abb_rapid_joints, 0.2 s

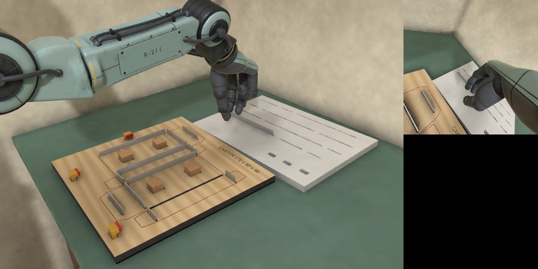R joints 8 18 78 15 -60 -24, 703 -22 75, 3 2 -100, 97 22 3, 17, tips 20 38 149, 31 74 150, 9 74 150, -13 49 80. Torso joints 764. Base. Camera 110 -535 447, 61 63 -48, 70 -72 -5
MoveAbsJ [8.2,18.3,77.5,15.5,-60.0,-24.2], vmax, fine, tool0;
g_MoveTo 16.7;
Set_thumb [19.8,38.2,148.8];
Set_index [31.0,73.7,149.9];
Set_middle [8.7,74.1,149.7];
Set_ring [-13.5,48.5,79.8];
Set_torso [763.8];
Set_base [0.0,0.0,0.0];

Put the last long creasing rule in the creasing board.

MoveAbsJ [5.5,21.4,72.3,6.7,-55.2,-10.7], vmax, fine, tool0;
Set_thumb [19.6,38.2,148.8];
Set_index [31.3,74.2,150.1];
Set_middle [8.7,74.2,149.7];
Set_ring [-13.5,48.4,79.2];
